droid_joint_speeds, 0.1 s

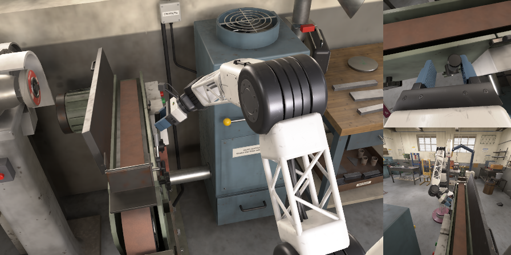R joints 39 16 16 96 66 63 66, 790 -421 1064, 62 55 -56, 63 -77 -7, 53. Camera 65 345 1909, 46 -61 -65, -82 -57 -5

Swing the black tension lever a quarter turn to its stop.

[0.00, -0.19, 0.12, 0.17, 0.11, -0.05, -0.84, 0.44]
